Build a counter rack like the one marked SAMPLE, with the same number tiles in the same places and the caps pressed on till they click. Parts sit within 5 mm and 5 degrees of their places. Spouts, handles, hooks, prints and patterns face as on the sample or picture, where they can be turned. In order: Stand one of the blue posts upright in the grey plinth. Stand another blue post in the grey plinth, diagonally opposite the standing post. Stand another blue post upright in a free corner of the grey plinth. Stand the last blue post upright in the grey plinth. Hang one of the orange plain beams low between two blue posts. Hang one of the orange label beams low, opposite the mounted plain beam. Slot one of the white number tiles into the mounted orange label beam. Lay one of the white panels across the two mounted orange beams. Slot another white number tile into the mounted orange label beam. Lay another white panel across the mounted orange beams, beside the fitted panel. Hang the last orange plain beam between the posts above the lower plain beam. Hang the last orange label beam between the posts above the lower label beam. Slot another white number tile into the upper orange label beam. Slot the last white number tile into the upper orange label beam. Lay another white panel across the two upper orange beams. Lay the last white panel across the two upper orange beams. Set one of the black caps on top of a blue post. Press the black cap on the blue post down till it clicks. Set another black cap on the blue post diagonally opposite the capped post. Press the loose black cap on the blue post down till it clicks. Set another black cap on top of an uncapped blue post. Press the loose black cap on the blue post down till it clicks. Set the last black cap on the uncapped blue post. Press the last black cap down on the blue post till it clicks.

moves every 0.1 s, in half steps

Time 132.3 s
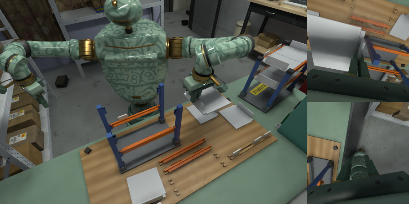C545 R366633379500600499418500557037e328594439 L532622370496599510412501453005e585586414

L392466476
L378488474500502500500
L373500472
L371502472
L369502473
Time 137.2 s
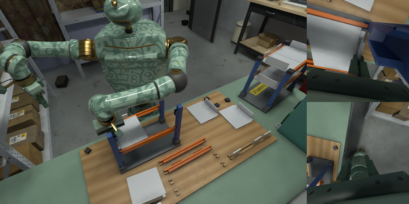C545 R366633379500600499418500557037e328594439 L447658352495599509411500454005e515602378

L500500500500500500516
hold
hold
hold
L502494502
L502480502
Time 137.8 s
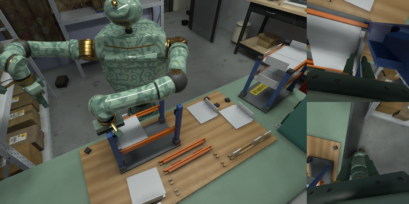C545 R366633379500600499418500557037e328594439 L447658352495599509411500454021e515602378

L500460502500502500500
L502432500500506500500
L512416496500512500504
L538422485498518500500
L567446471498522498500
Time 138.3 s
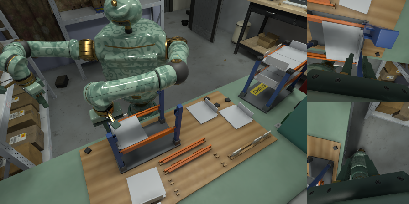C545 R365633379500600499418500557037e328594439 L450642350496600509408500461025e517591379

L597472457498526498500
L614490449500526498500
L620498446498526500500
L622500446498528500500
L622500448498528498500
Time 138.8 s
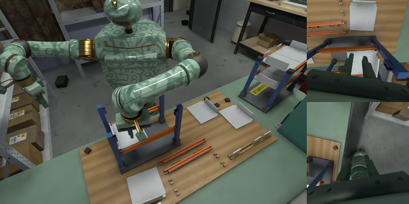C545 R366633379500600499418500557037e328594439 L480638337499600508401501485025e534587381

L621504456498526498500
L620514480498526498500
L620524505498528498500
L620532525498528500500
L620538537498526500500
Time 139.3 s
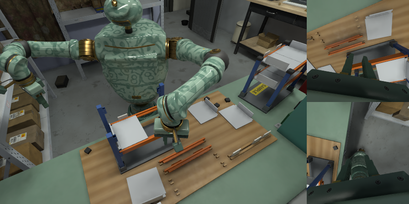C545 R366633379500600499418500557037e328594439 L512643333502600507400501510025e555588387

L618540541498526500500
L618540541498526500500
L618538541498526500500
L618538541498526500500
L618540541498526498500
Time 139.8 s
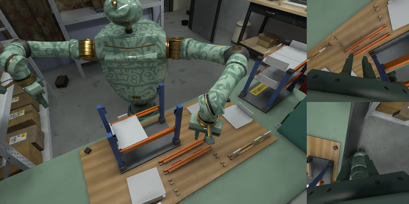C545 R366633379500600499418500557037e328594439 L544654344503600504406501534025e580594404

L618540541500526498500
L618538539500526500500
L618538539498526500500
L620540541498526500500
L620540541498526500500
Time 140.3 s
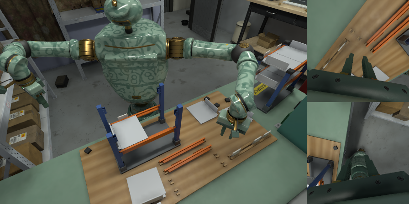C545 R366633379500600499418500557037e328594439 L576665355503600502417501556025e594601423

L618540541500526500500
L618540539500528500500
L616540539498528500500
L618540541498526500500
L618538541498526500500
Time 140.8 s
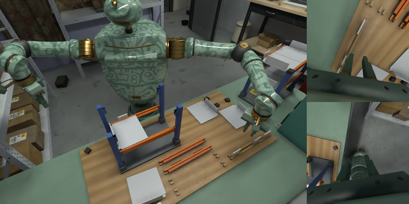C545 R366633379500600499418500557037e328594439 L608676365503600501433501574025e599607436

L616538539500526500500
L616538539500526500500
L607534534498524500500
L582526526498520500500
L552516515498514500500
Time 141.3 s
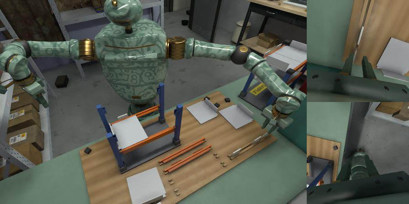C545 R366633379500600499418500557037e328594439 L636685376501600501451500587025e598610434

L523506505
hold
hold
hold
L500500500
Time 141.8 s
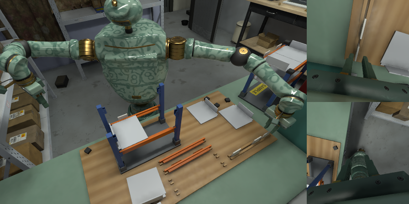C545 R366633379500600499418500557037e328594439 L639686376501600501453500588025e598611433

L500502500
L500510498
L499520496
L501532496502500498500
L500538498
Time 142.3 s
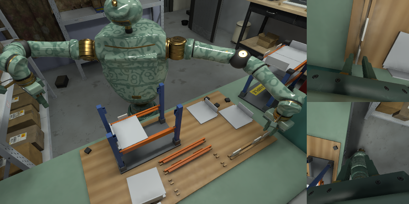C545 R366633379500600499418500557037e328594439 L639691375502600501453500588025e597612430

L500530500
L500516500
L500506500
hold
hold
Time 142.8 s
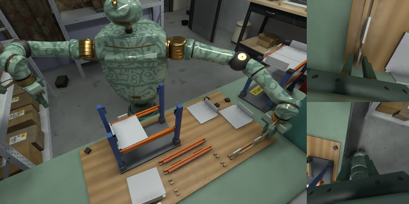C545 R366633379500600499418500557037e328594439 L639695375502600501453500588025e596614428

L500498502500500500475
hold
hold
hold
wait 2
L500492500
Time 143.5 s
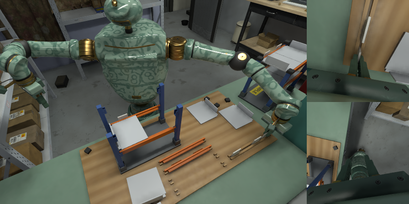C545 R366633379500600499418500557037e328594439 L639695375502600502453500588004e596614428

L498482500
L484462502
L469444506
L441430510
L417424511
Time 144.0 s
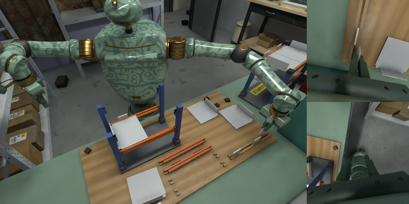C545 R366633379500600499418500557037e328594439 L630682376503600501453501588004e599610438

L403422513
L401420513
L399420513
L399420513
L397420513
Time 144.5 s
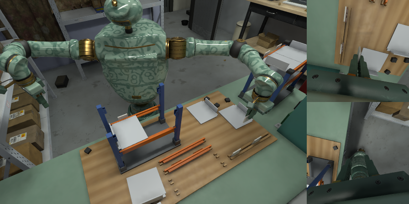C545 R366633379500600499418500557037e328594439 L604660379503600500453501588004e601610451

L399420513
L397420513
L397420511
L397420511502502502500
L397420511
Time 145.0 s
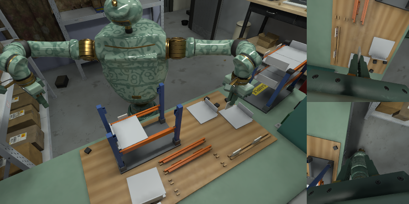C545 R366633379500600499418500557037e328594439 L577639382503600500453502588004e601607448

Re502500500 L399420511e492462451
L399420511e485452447
L397418513e481442444
L395422514
L393434512
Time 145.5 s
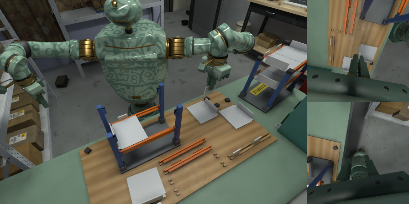C545 R366633379500600500418500557037e328594439 L550619385503600500453502588004e597594434

L387450515
L379472516
L373488515
L369498515
L367500517
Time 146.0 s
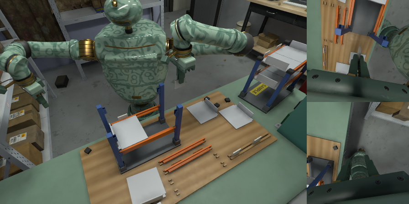C545 R366633379500600499418500557037e328594439 L517613389503600499453502588004e583584412

L369500517
L369500517
L373506517
L383516515
L411544512500502502500
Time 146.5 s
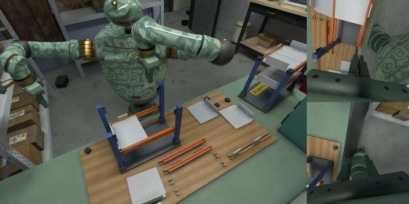C545 R365633379500600499418500557037e328594439 L486616393502600499453502588004e557581391

L445578509
L474606505e483582466
L492620503
L498616502
L500602502
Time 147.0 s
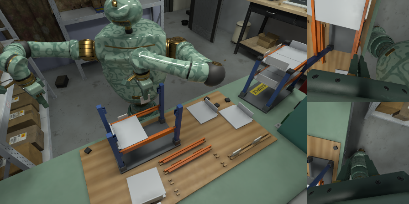C545 R366633379500600499418500557037e328594439 L481644394501600500454501589004e551599383

L500572502
L500540502
L500516500
hold
hold
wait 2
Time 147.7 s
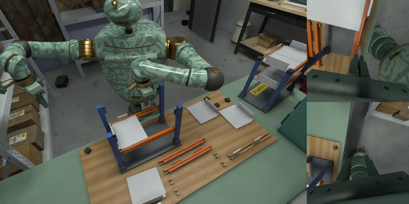C545 R366633379500600499418500557037e328594439 L481652394501600500454500589004e552605383

L502504504500502502500
L502510504
L502516502
L502520500
L502520500
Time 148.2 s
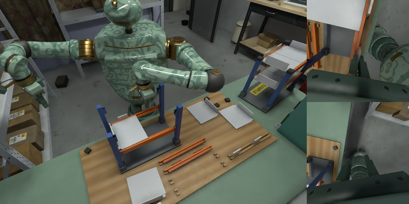C545 R366633379500600499418500557037e328594439 L481656394500600500455500589004e553608383

L500520502
L500518502
L500516500
hold
hold
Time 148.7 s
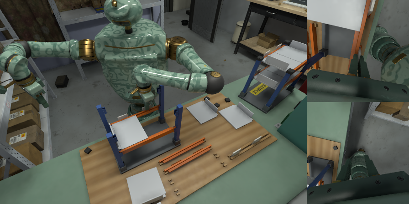C545 R366633379500600499418500557037e328594439 L481660394500600500455500589004e553610383

L500500502
hold
hold
L500500500500500500517
hold
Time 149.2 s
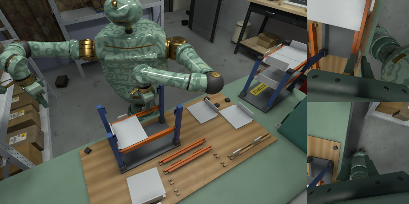C545 R366633379500600499418500557037e328594439 L481660394500600500455500589021e553610383

hold
hold
L502496502
L504484501
L510466499
L527444492
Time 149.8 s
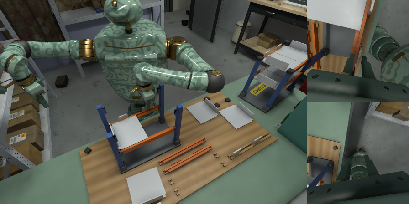C545 R366633379500600499418500557037e328594439 L482656394500600500455500589021e554608384

L551428487
L574422482
L588424478500496500500
L594434476500486500500
L594452478502474500500
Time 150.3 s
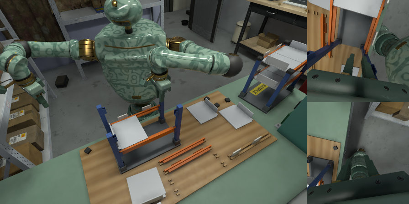C545 R366633379500600499418500557037e328594439 L501637388499600500451500587021e573596396

L590476478502460498500
L590492478500446498500
L590498478500440498500
L592500478500442498500
L596500475500450498500
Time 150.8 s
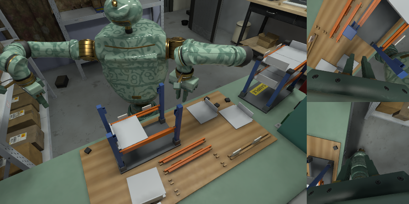C545 R366633379500600499418500557037e328594439 L525634382500600500418500557021e588598414

L602500475500460498500
L610500474500476498500
L610502474500488498500
L588502478
L561502486
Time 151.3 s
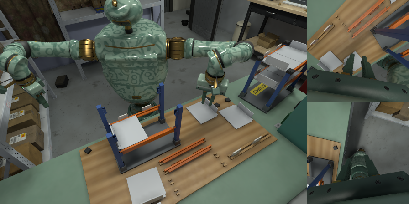C545 R366633379500600499418500557037e328594439 L552634376500600500408500539021e596600429

L529500492
L510500497
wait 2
L500500502
hold
B500499503
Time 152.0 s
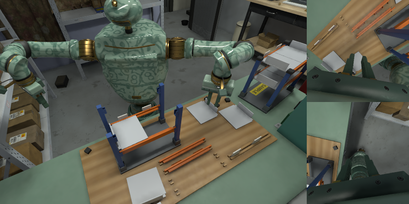C545 R366633379500600499418500557037e328594439 L556634375501600500408501539021e597601430

B501496511
B501492523
B502488535
B503485546
B504481555
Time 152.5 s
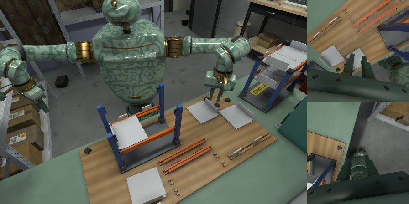C545 R371633369500600499413500549037e327594425 L561634384501600500405501530021e596601443

B504479563
B504476570
B505475576
B506474578
B506473579
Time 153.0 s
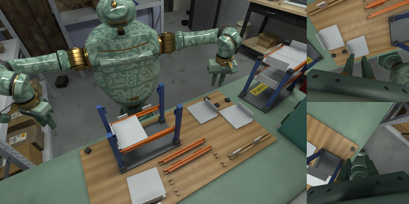C545 R389633346500600499403500525037e333594388 L569634409501600500400501504021e587601476

B505473579
B505474576
B505476572
B505477568
B504480560
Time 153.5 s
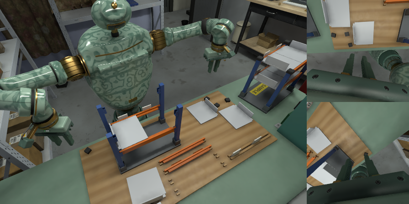C545 R414633327500600499400500497037e348594352 L569634437501600501403501476021e569601506

B503483552
B502486541
B502489530
B501494518
hold
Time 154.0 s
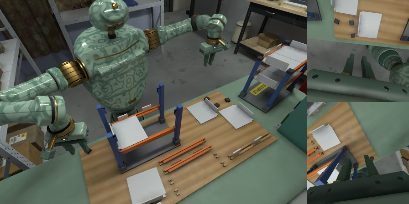C545 R429633320500600500401500483037e360594336 L567634451501600501407501463021e557601519

hold
hold
hold
R502502498500502500500
R512510496500508500500
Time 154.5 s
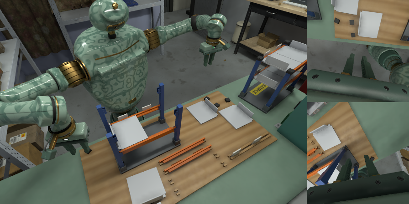C545 R429633320500600499401500484037e360594336 L567634451501600501407501463021e557601519

R527524490502518500500
R550544481504534499500
R567560473504546499500
R578568468504554499500
R582570467504556499489
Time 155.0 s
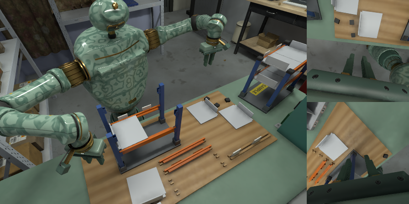C545 R443646315500600503401500516037e372595330 L567634451501600501407501463021e557601519

R584572467504556498500
R584572467503556496500
R584572465503558496500
R584572465503558496500
R584572465501556496500
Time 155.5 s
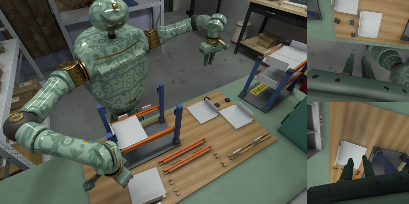C545 R466665306505600506423499563026e394603325 L567634451501600501407501463021e557601519

R584572465501556494500
R582570465501556494500
R576566468499552494500
R561550474499540496500
R540532483500528498500
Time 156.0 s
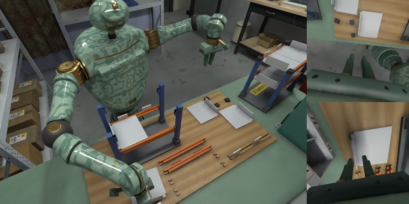C545 R484682298510599505456500590026e416615326 L567634451501600501407501463021e557601519

R519514489
R506504497498504498500
R500498500
hold
R498500498
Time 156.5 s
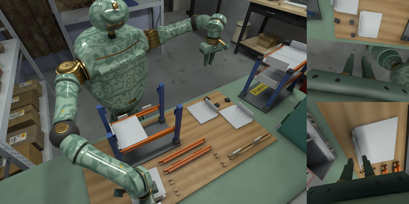C545 R488685296512599504465500594026e418616327 L567634451501600501407501463021e557601519

R500510498
R500524500
R500540502
R498548500
R498538500
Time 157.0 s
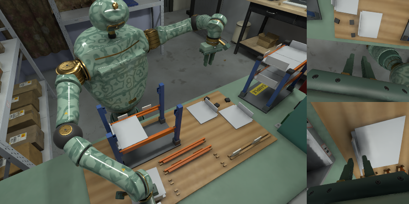C545 R488692296512599504465501594026e420621328 L567634451501600501407501463021e557601519

R500524502
R500510500
hold
hold
R500498500500500500475
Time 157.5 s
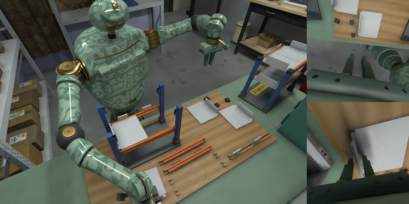C545 R488696296512599504464501593026e421623329 L567634451501600501407501463021e557601519

hold
hold
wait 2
R498498502
hold
hold
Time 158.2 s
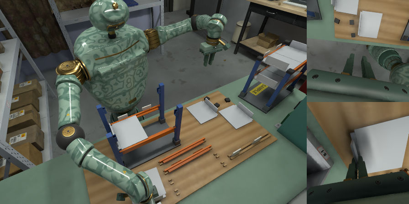C545 R488696296512599504465501594005e421623329 L567634451501600501407501463021e557601519

hold
R500490500
R500478500500498500500
R498452500500492500500
R498424502500484500500
R498394502500470500500
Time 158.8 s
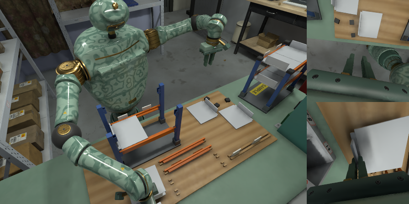C545 R488687296512599504459501591005e419617327 L567634451501600501407501463021e557601519

R498376502500456500500
R498366502502450500500
R501368508502448500500
R508390527500446500500
R515416555500446500500
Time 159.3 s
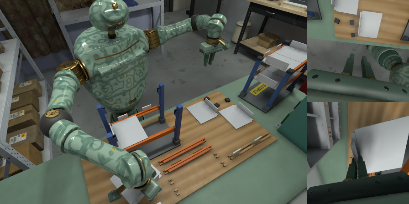C545 R489655298509599508423502564005e419600327 L567634451501600501407501463021e557601519

R525452587500446502500
R533480613500446502500e511474509
R533496627502446500500
R527498630502448500500
R515498633502448500500
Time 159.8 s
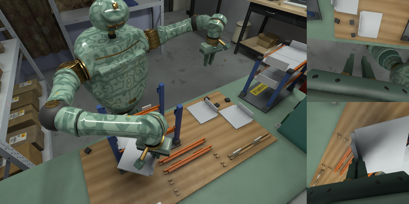C545 R496649327503599511402501520005e422593329 L567634451501600501407501463021e557601519

R503498635500446500500
R493498636500446502500
R489498635502446502500
R491500630502448500500
R496502624500452500500
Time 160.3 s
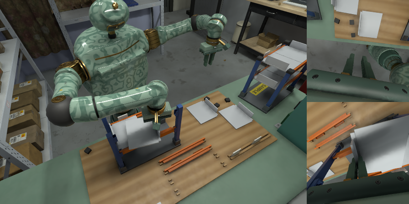C545 R495649362498599510404501471005e428591332 L567634451501600501407501463021e557601519

R511504599500466500500
R527508571500480500500
R540512547498490498500
R547512532
R539508521498500498500
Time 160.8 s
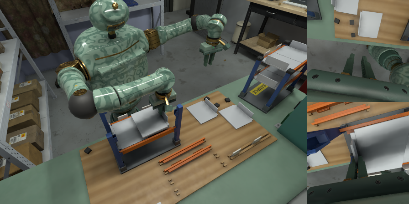C545 R503651380496600508411500454005e442592339 L567634451501600501407501463021e557601519

R526506515498500498500
R513502506
hold
hold
hold
R500500502
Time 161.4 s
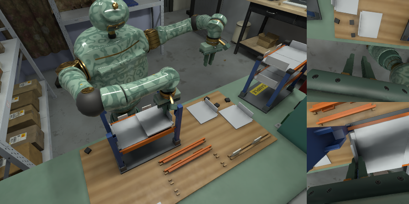C545 R507652382497600507411501454005e445592342 L567634451501600501407501463021e557601519

R502502504498500502500
R502506504
R502508504
R500510502
R498508502
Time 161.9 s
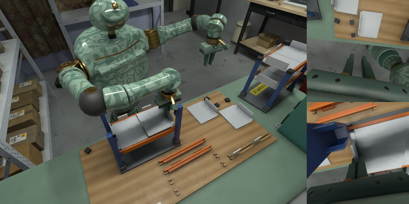C545 R507654382496600507411500454005e447593343 L567634451501600501407501463021e557601519

hold
R498500502
R498504502502500502500
R498506500504500503500
R500506500
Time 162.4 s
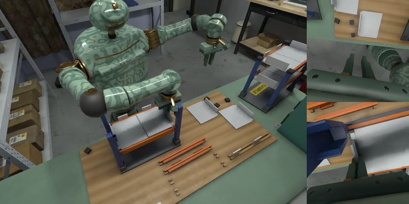C545 R507656383496600508411500454005e447595342 L567634451501600501407501463021e557601519

R500506500502500502500
hold
hold
hold
R498500500500500500516
